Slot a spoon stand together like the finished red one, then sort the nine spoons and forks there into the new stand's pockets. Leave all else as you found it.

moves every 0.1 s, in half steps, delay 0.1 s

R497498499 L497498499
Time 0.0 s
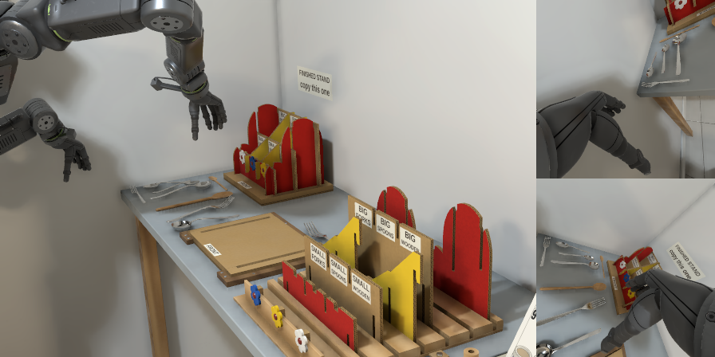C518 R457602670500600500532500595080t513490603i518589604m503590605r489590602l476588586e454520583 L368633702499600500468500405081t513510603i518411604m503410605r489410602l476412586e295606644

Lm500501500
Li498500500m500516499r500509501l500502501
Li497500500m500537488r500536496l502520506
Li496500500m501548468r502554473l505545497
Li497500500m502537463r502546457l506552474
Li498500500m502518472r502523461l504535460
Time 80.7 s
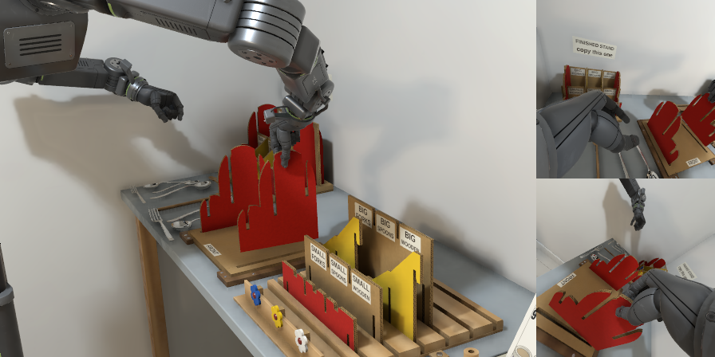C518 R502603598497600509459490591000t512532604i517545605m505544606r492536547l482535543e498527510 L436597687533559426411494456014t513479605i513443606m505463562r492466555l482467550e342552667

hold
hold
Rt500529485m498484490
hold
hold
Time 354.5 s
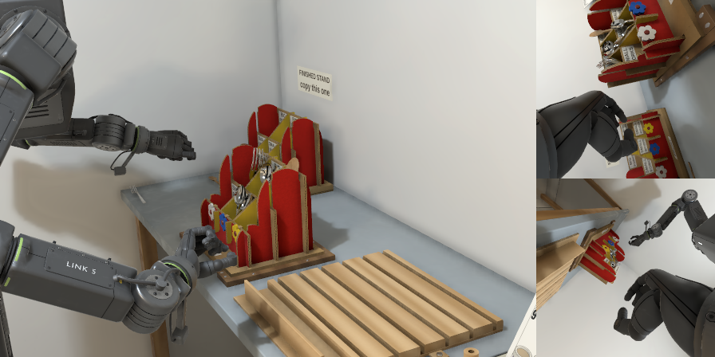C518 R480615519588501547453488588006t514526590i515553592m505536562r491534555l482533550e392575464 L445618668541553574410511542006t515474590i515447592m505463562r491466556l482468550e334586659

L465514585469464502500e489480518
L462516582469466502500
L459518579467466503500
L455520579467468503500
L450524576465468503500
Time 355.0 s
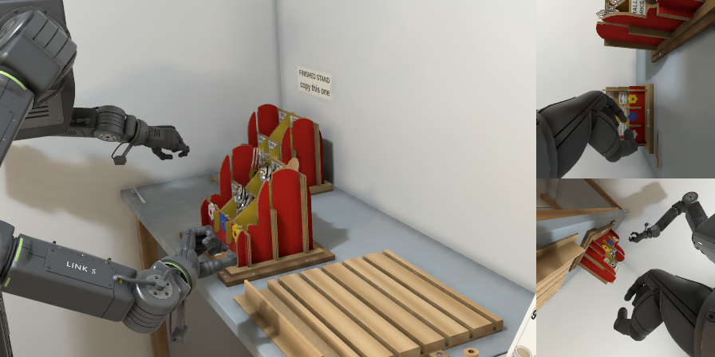C518 R480615519588501547453488588006t514526590i515553592m505536562r491534555l482533550e392575464 L435623688520573565402517511006t514474590i515447592m505463562r491466556l482468550e331581663

L445526574466470505500
L439528571464470506500
L435532570464472506500
L431536570463474504500
L430538568463474504500
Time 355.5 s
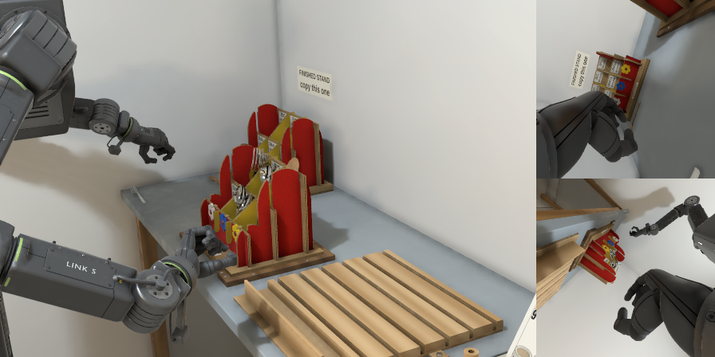C518 R480615519588501547453488588006t514526590i515553592m505536562r491534555l482533550e392575464 L421630704505589545402513484006t514474590i515447592m505463562r491466556l482468550e327572669

L429538566464474506500
L429540566464474506500
L432546563464474506500
L447558549472480503500
L465566533482486504500
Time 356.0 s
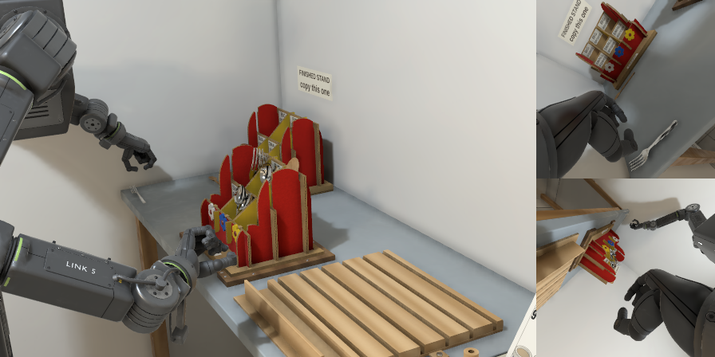C518 R480615519588501547453488588006t514526590i515553592m505536562r491534555l482533550e392575464 L405640717496598518407503463006t514474590i515447592m505463562r491466556l482468550e326558677

L480550517
hold
hold
hold
hold
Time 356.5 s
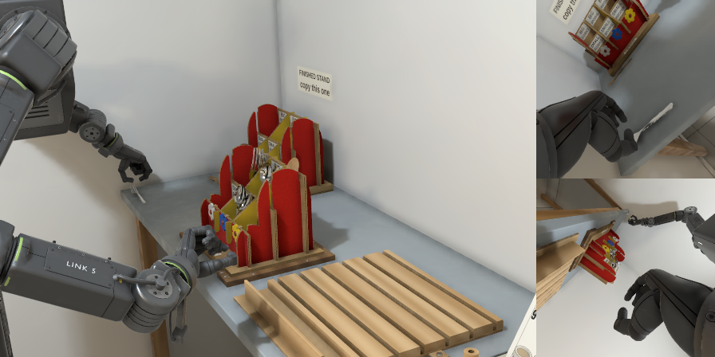C518 R480615519588501547453488588006t514526590i515553592m505536562r491534555l482533550e392575464 L402648720494599513409500459006t514474590i515447592m505463562r491466556l482468550e330558681

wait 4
L501500497
hold
L502500499
L502500499
hold
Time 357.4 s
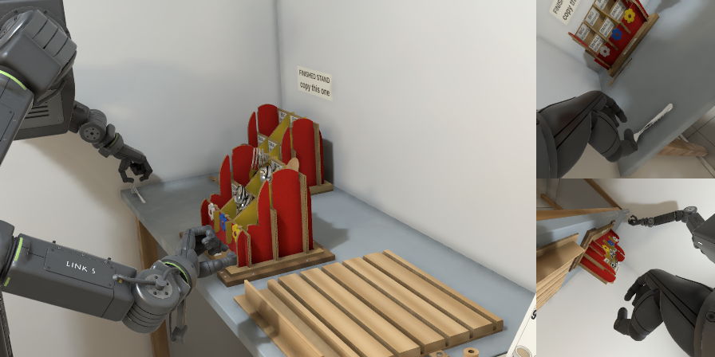C518 R480615519588501547453488588006t514526590i515553592m505536562r491534555l482533550e392575464 L402648720494599513409500459006t514474590i515447592m505463562r491466556l482468550e330558680

hold
L500512500
L498526501
L498534501
L500536500
L500534500
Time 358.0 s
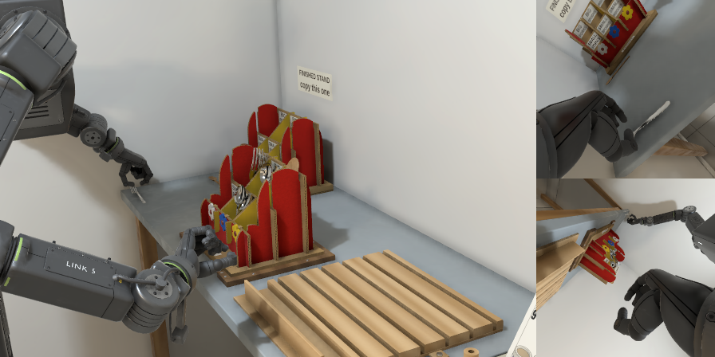C518 R480615519588501547453488588006t514526590i515553592m505536562r491534555l482533550e392575464 L402651720494599513409500459006t514474590i515447592m505463562r491466556l482468550e331561680

L500532500500498500500
L500520500
hold
L499502498
Lt500498500i500503500
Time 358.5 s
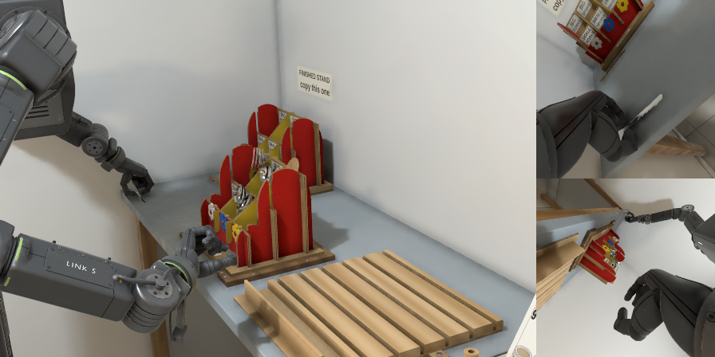C518 R480615519588501547453488588006t514526590i515553592m505536562r491534555l482533550e392575464 L402657720494599513409500458006t514474590i515447592m505463562r491466556l482468550e333565679

Lt500496500i500505500
L500498500i501505500
Lt500497500i501505500
Lt500498500i501505499
Lt500497500i500505499
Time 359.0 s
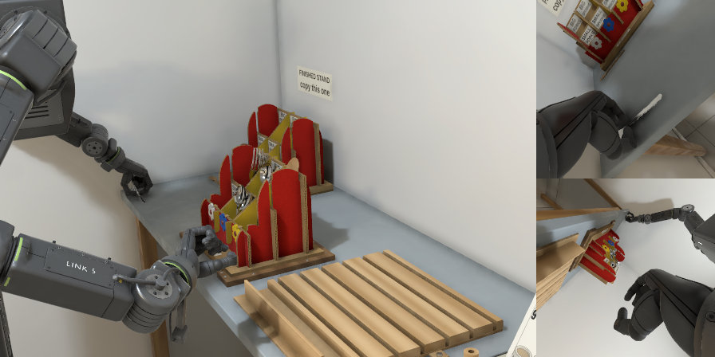C518 R480615519588501547453488588006t514526590i515553592m505536562r491534555l482533550e392575464 L402657720494599513409500458000t515470590i516452592m505463562r491466556l482468550e333565679

Lt500497500
Lt500501500i499500500
Lt500498498i500502498r500500499
Lt501497498i501504498m500500497r500500497l501500498
hold
hold
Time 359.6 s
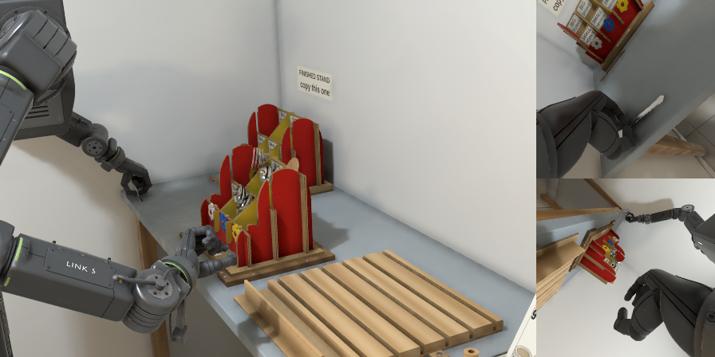C518 R480615519588501547453488588006t514526590i515553592m505536562r491534555l482533550e392575464 L402657720494599513409500458000t515469590i516456591m505463561r491466554l482468549e333565679

L500484500m500500497r500500498l501500498
L499470498r500500498
L499460498t500496498m500500497r500500498l500500498
L501462497
L502474499i500504498m500500498r500500498l500499498
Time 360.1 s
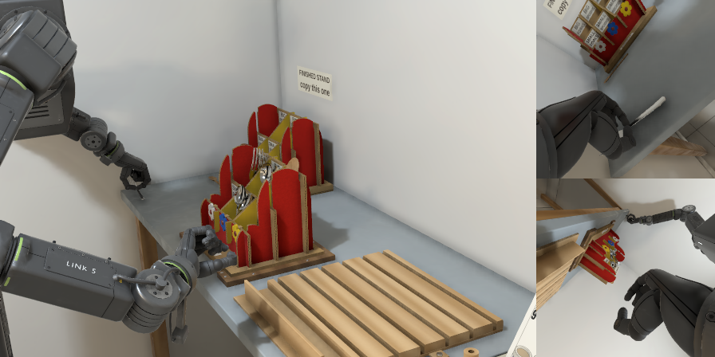C518 R480615519588501547453488588006t514526590i515553592m505536562r491534555l482533550e392575464 L402652720494599513409500458000t515469590i516456591m506463556r492466551l483468546e332563679

hold
L500496500
hold
Lm500500499r500499499l500499499
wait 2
L507492489506510500500
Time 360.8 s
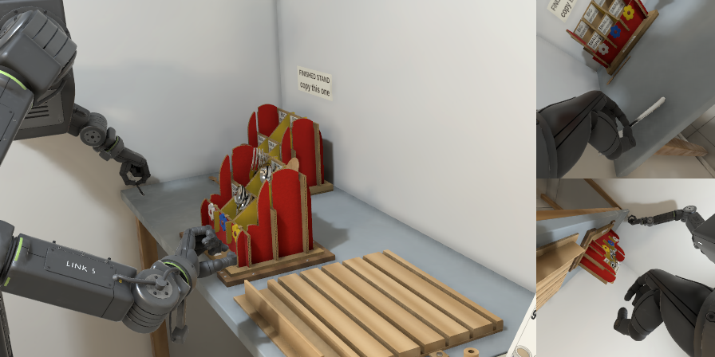C518 R480615519588501547453488588006t514526590i515553592m505536562r491534555l482533550e392575464 L402650720494599513409500458000t515469590i516456592m506463554r492465549l482466544e331560680

L515486476513518502500
L523478463522528503500
L528476457527532504500
L529474454529536505500
L531474454529536505500
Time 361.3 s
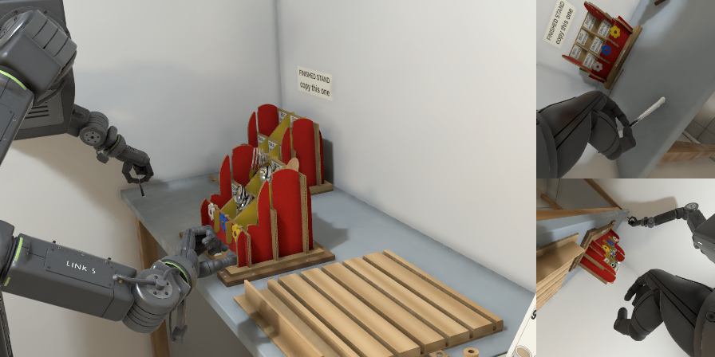C518 R480615519588501547453488588006t514526590i515553592m505536562r491534555l482533550e392575464 L406646714495596527403502475000t515469590i516456592m506463554r492465549l482466544e328562677

L528474452529536505500
L528474452529536505500
L528474452529536505500e496502493
L530474452529536505500e499500498
L531474454529538505500
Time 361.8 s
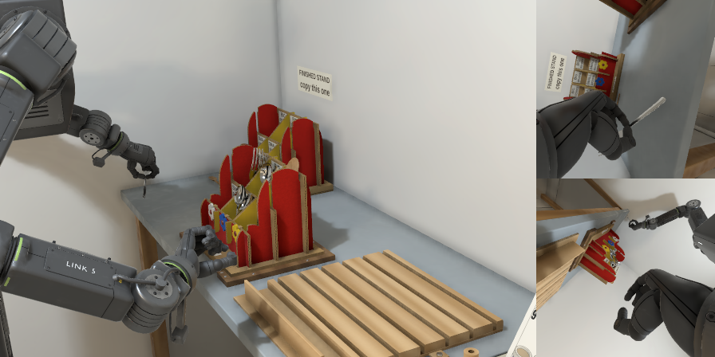C518 R480615519588501547453488588006t514526590i515553592m505536562r491534555l482533550e392575464 L413640704501587549400500503000t515469590i516456592m506463554r492465549l482466544e326565673

L531472454530538502500
L532470456529538499500
L533466455527538493500
L536464456526538489500
L538460456525538487500
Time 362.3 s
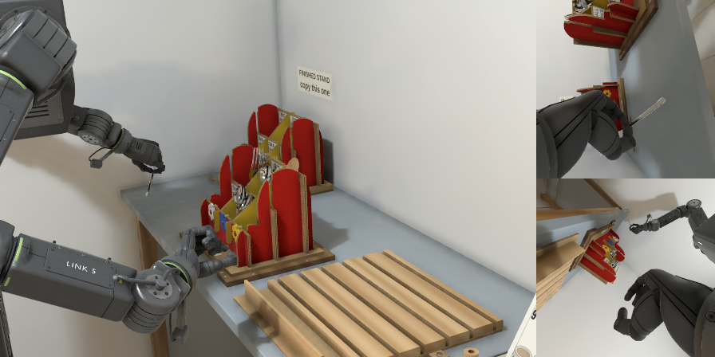C518 R480615519588501547453488588006t514526590i515553592m505536562r491534555l482533550e392575464 L421633695518574565405496531000t515469590i516456592m506463554r492465549l482466544e325565672

L538460458525536485500
L538460458523538486500
L539460459523538486500
L539460459525538485500
L539460459525538485500
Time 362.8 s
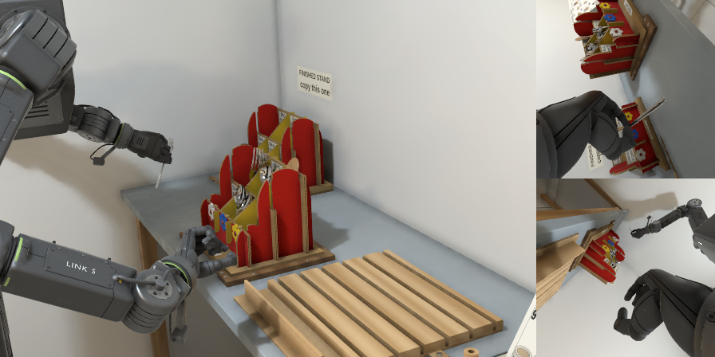C518 R480615519588501547453488588006t514526590i515553592m505536562r491534555l482533550e392575464 L431623686544558568417497556000t515469590i516456592m506463554r492465549l482466544e325565672

L540460457525538485500
L541462452523538486500
L543464445522538484500
L548468429520540483500
L550472411517540482500
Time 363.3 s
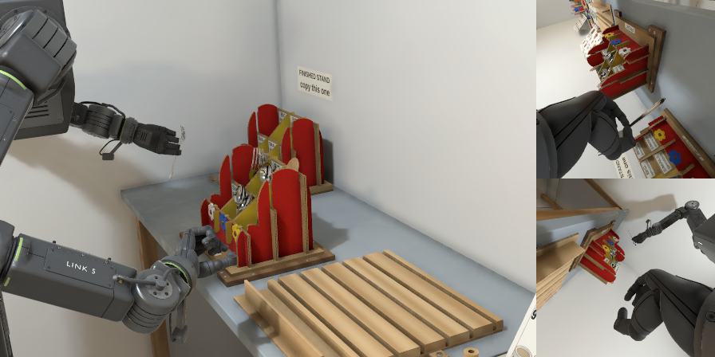C518 R480615519588501547453488588006t514526590i515553592m505536562r491534555l482533550e392575464 L441614675569540561436492577000t515469590i516456592m506463554r492465549l482466544e328566674

L554476397514540480500
L555478389512540479500
L559480385510540480500
L563480386509536482500
L571482392506528487500
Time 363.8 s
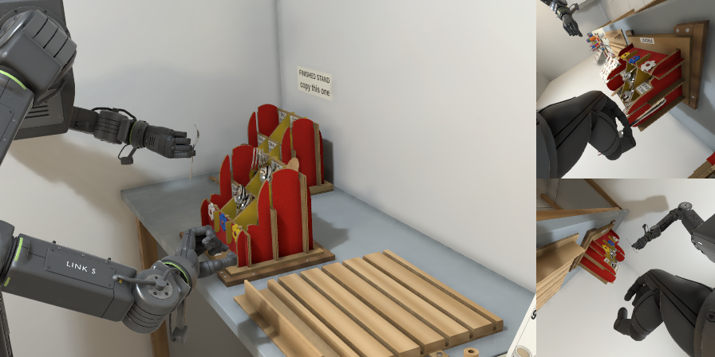C518 R480615519588501547453488588006t514526590i515553592m505536562r491534555l482533550e392575464 L454609651589522541460491591000t515469590i516456592m506463554r492465549l482466544e337574676

L578484400503520491500
L572488419
L557492439
L535496465
L514498485
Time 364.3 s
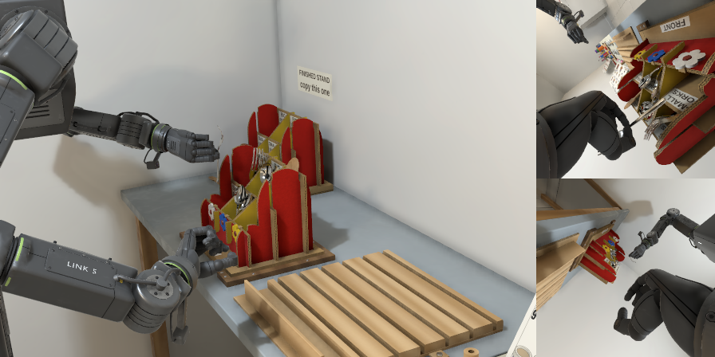C518 R480615519588501547453488588006t514526590i515553592m505536562r491534555l482533550e392575464 L469606633594516531470490595000t515469590i516456592m506463554r492465549l482466544e358583678

hold
hold
hold
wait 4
L499500503
L497500503
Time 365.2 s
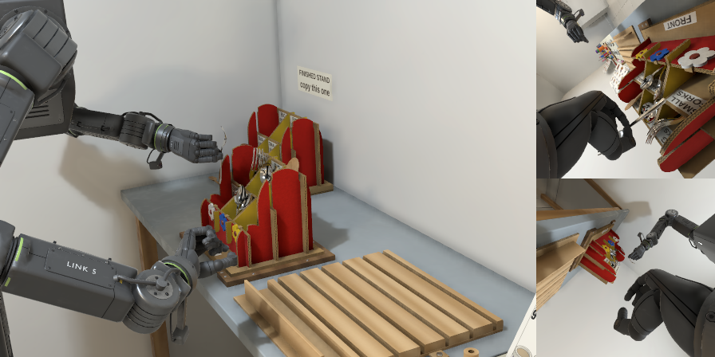C518 R480615519588501547453488588006t514526590i515553592m505536562r491534555l482533550e392575464 L471605631594516531470490595000t515469590i516456592m506463554r492465549l482466544e361584678

hold
hold
hold
L504502501497506503500
L509506501492512507500
L511510503489518510500
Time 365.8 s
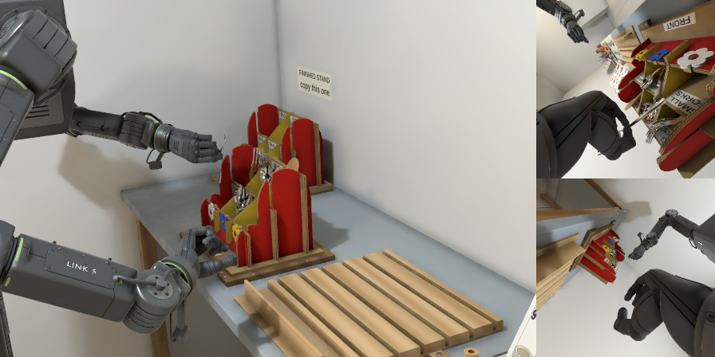C518 R480615519588501547453488588006t514526590i515553592m505536562r491534555l482533550e392575464 L471606631594517531471490595000t515469590i516456592m506463554r492465549l482466544e361583679

L512514504487520511500
L510526505489518510500
L507540502490516508500
L499560496493510504500
L491574492
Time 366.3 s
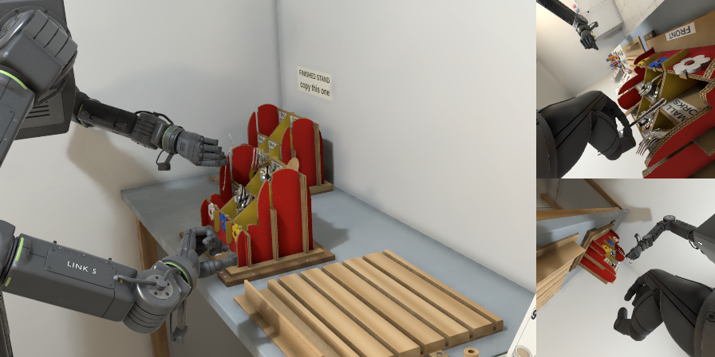C518 R480615519588501547453488588006t514526590i515553592m505536562r491534555l482533550e392575464 L473610631595525517483497599000t515469590i516456592m506463554r492465549l482466544e367578684

L486576490
L484570491
L487558492
L491544497t500497499i501503498r500499499
L495526497t500499500i500501500r500499500
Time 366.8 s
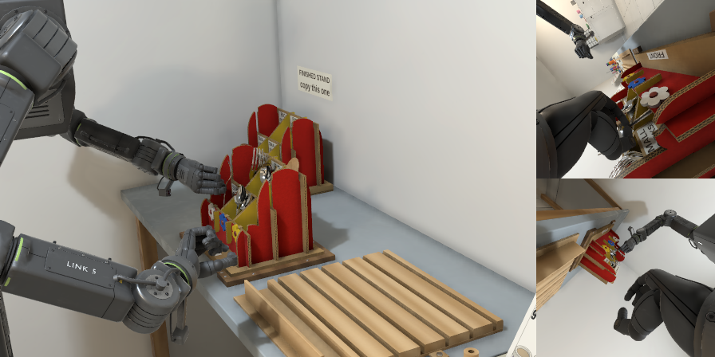C518 R480615519588501547453488588006t514526590i515553592m505536562r491534555l482533550e392575464 L471626629596527513487499599000t515469590i516456592m506463554r492465549l482466544e364587676

L498510501t500501500i500499500r500501500
L498502501t500502500i500498500r500501500
Lt500503500i499497500
Lt500504500i499495500m500500501r500500501l500500501
Lt500506500i499492500m500500502
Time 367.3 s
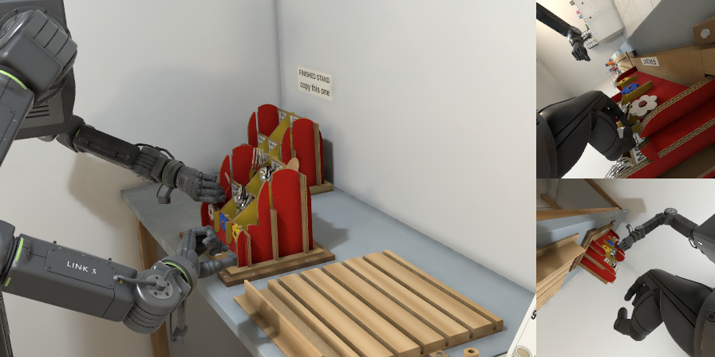C518 R480615519588501547453488588006t514526590i515553592m505536562r491534555l482533550e392575464 L471630629595527513487499599000t514471591i516455592m506463554r492466549l482466544e363589674

Lt500503500m500500505r500500503l501502502
Lt500501500m500500505r500501504l501502503
Li500499500m500500505l500501504
Lm500500504r500500504
Lr500500502l500500502
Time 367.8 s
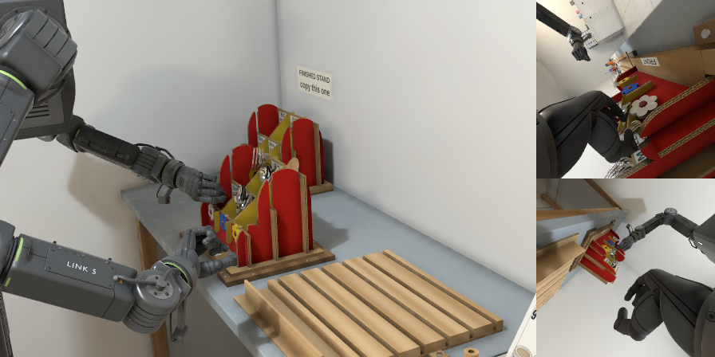C518 R480615519588501547453488588006t514526590i515553592m505536562r491534555l482533550e392575464 L471630629595527513487499599007t514474591i515447592m506463560r492466553l482468547e363589674

Lr500500502
Ll500500501
Ll500500501
hold
L494498500
L472490497
L445476493t500503500i499497500
L420452489498498501500t500509500i499491500
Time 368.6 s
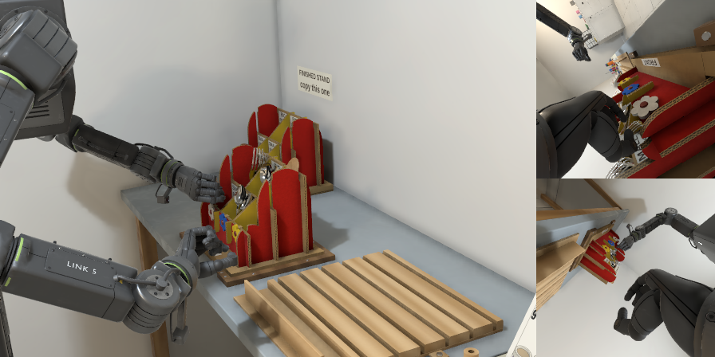C518 R480615519588501547453488588006t514526590i515553592m505536562r491534555l482533550e392575464 L470629629595527513487499599006t514474590i515447592m506463562r492466555l482468550e362588674

L410434490497496503500t499513501i498486500
L416446514491488510500t498517503i498483503
L429474541485478518500t499515509i499482510
L445502561480470522500t499515512i499482513
L454516570477468525500t501517510i501486509
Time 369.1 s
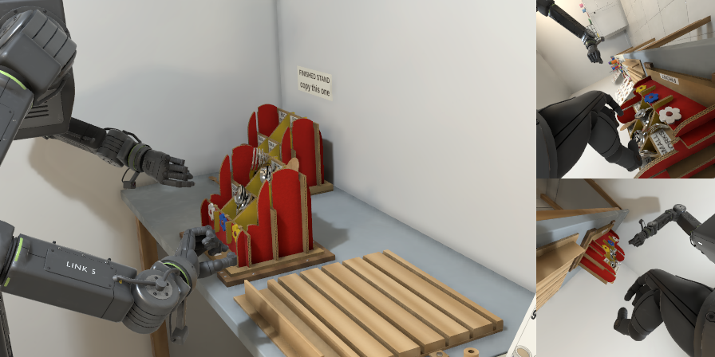C518 R480615519588501547453488588006t514526590i515553592m505536562r491534555l482533550e392575464 L452620630593533518480503598033t513492594i512428596m506463562r492466555l482468550e345579676

L460522575477466525500t502514505i501492503
L460522577477466527500t500508500i501495499
L460524577477466527500t499504499i500497499
L462524576477466527500
L467524577477466525500
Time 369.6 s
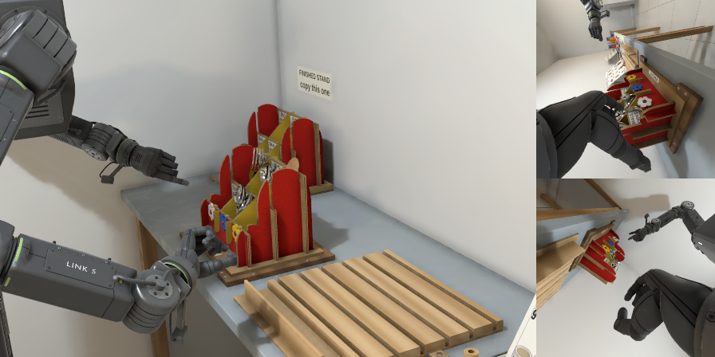C518 R480615519588501547453488588006t514526590i515553592m505536562r491534555l482533550e392575464 L442624646578554531456513589059t514509604i513412604m506463562r492466555l482468550e334572675

L471522577479464524500
L478520579479464524500
L482520580479464524500
L489518580480464523500
L495516580480464522500
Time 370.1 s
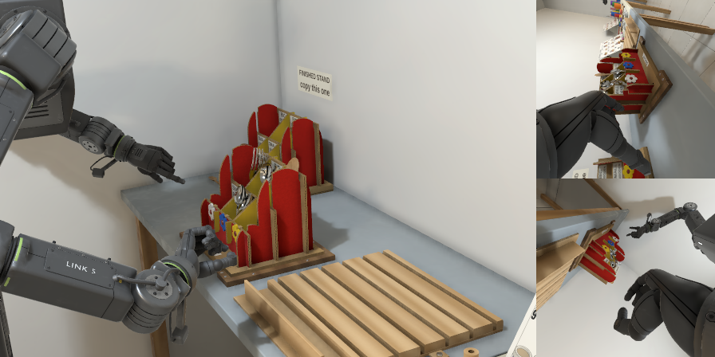C518 R480615519588501547453488588006t514526590i515553592m505536562r491534555l482533550e392575464 L435630664557573537432517571060t513511603i513413605m506463562r492466555l482468550e330565677

L500514580480462522500
L503514579480462522500
L506514580482462521500
L506514580482462521500
L506514580482462521500
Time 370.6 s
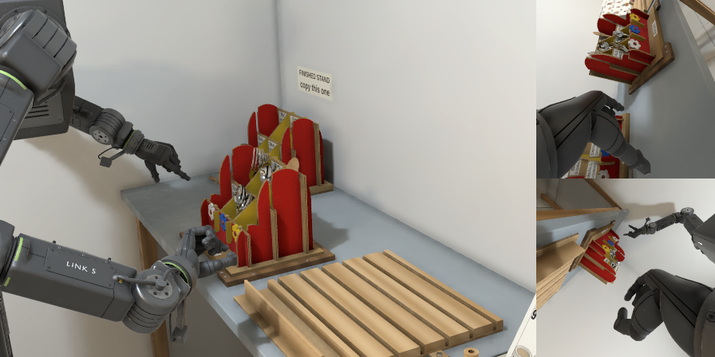C518 R480615519588501547453488588006t514526590i515553592m505536562r491534555l482533550e392575464 L433634681533587537412514546060t513511603i513413605m506463562r492466555l482468550e335561683

L507512582479462520500
L509510583479462520500
L514508584479462518500
L516504585480462517500
L521502588480462517500
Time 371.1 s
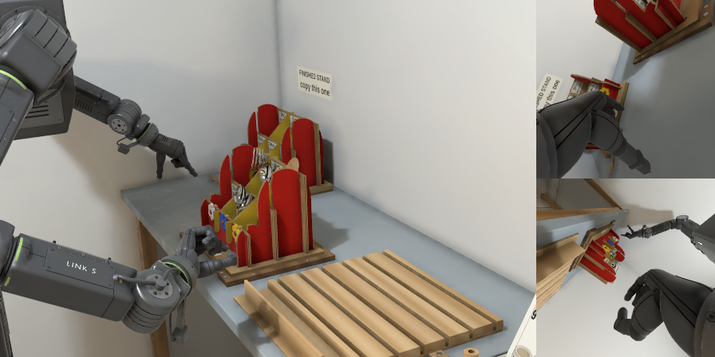C518 R480615519588501547453488588006t514526590i515553592m505536562r491534555l482533550e392575464 L434637699509596528401505516060t513511603i513413605m506463562r492466555l482468550e345556690

L524498591480460515500
L529496592479460513500
L532492590479460511500
L536490589480460511500
L538492588480460511500
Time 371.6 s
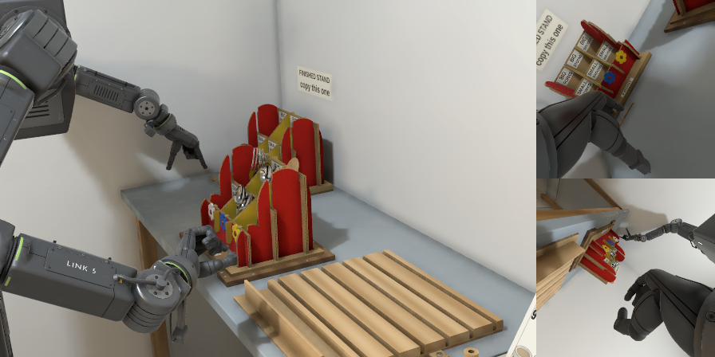C518 R480615519588501547453488588006t514526590i515553592m505536562r491534555l482533550e392575464 L439637719492599512401494486060t513511603i513413605m506463562r492466555l482468550e356559693

L538498587480462509500
L529522568484468508500
L520544548489478506500
L510542524495488504500
hold
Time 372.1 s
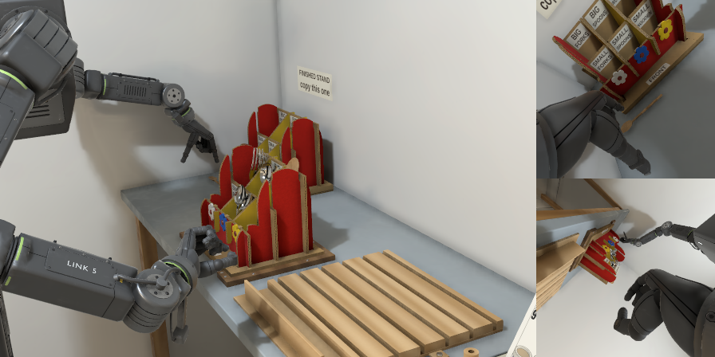C518 R480615519588501547453488588006t514526590i515553592m505536562r491534555l482533550e392575464 L446640736484599493409483463060t513511603i513413605m506463562r492466555l482468550e374569690

hold
L497500499
hold
hold
hold
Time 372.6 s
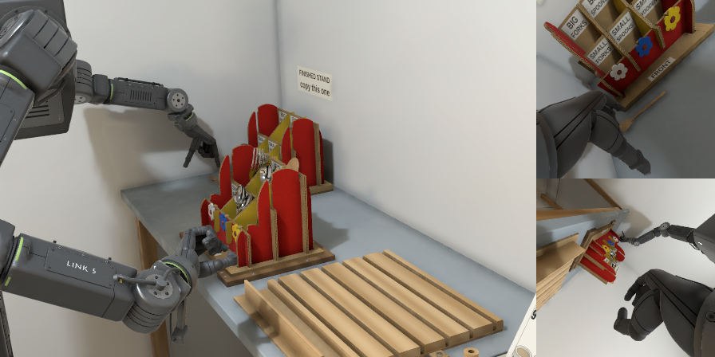C518 R480615519588501547453488588006t514526590i515553592m505536562r491534555l482533550e392575464 L447643737484598492410482461060t513511603i513413605m506463562r492466555l482468550e377571689

hold
hold
L497498497
hold
hold
L499498498
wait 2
L500518500
L500536500
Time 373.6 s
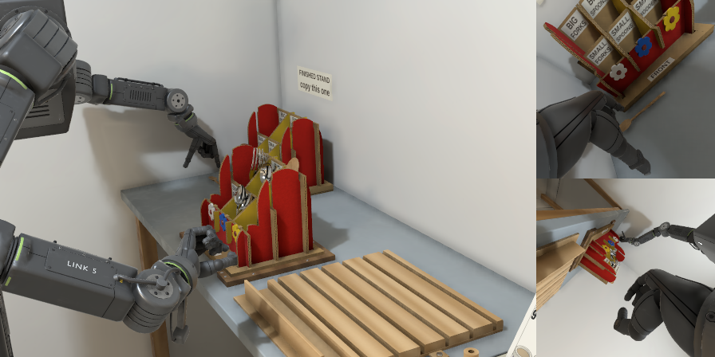C518 R480615519588501547453488588006t514526590i515553592m505536562r491534555l482533550e392575464 L447643736484598493410482461060t513511603i513413605m506463562r492466555l482468550e377571689

L500550500
L497550499
L490536495
L480518492
L475504489
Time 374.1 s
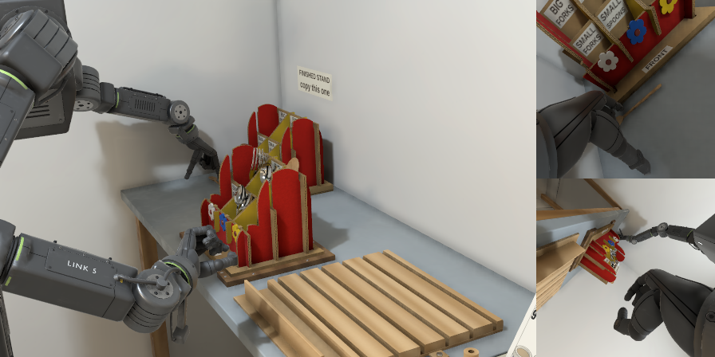C518 R480615519588501547453488588006t514526590i515553592m505536562r491534555l482533550e392575464 L446652736484598492409482461060t513511603i513413605m506463562r492466555l482468550e382575686

L473498488
L473498488
L475498489
L482498491
hold
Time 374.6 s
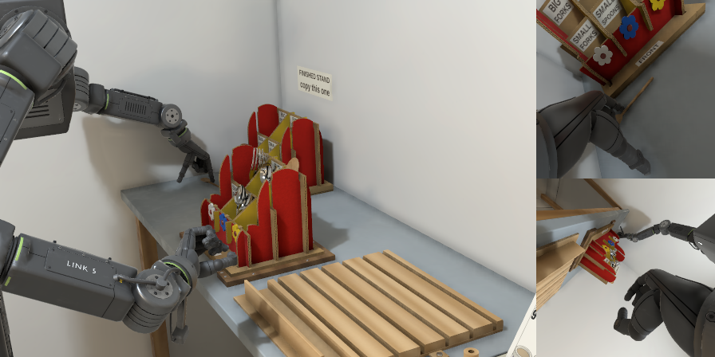C518 R480615519588501547453488588006t514526590i515553592m505536562r491534555l482533550e392575464 L441653734484598493410482461060t513511603i513413605m506463562r492466555l482468550e374575687

hold
hold
hold
L504482501
L509466503501498497500t500497501i500503501
L515466506504492494500t500492501i500508498
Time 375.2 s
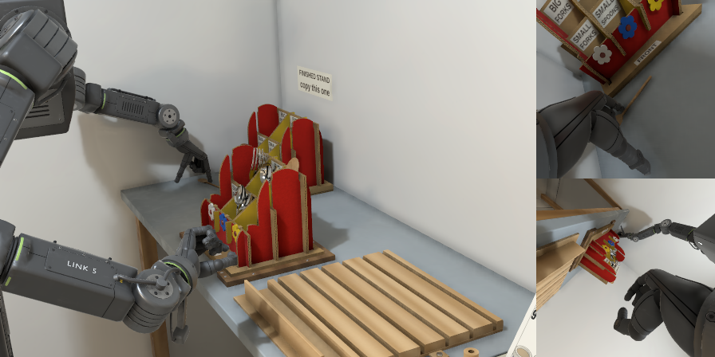C518 R480615519588501547453488588006t514526590i515553592m505536562r491534555l482533550e392575464 L440652734484598493410482461060t513511603i513413605m506463562r492466555l482468550e373574687

L519478506506484492500t500490498i500512492
L522490508506480487500t500489494i500511489
L523496507506480487500t500488488i500510488
L522502508508480487500t500490488i500510493
L521502506508480487500t501488491i501511496
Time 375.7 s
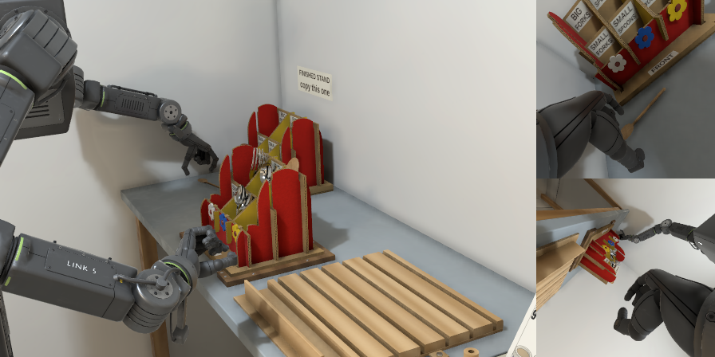C518 R480615519588501547453488588006t514526590i515553592m505536562r491534555l482533550e392575464 L445647736491599495413490451038t513496599i513429595m506463562r492466555l482468550e372574688

L519502506506480487500t501489496i501509499
L516500503504484488500t501490499i502511500
L509500503504490492500t501490500i501505500
Li500505500
L500500500502498499500t500495500i500503500
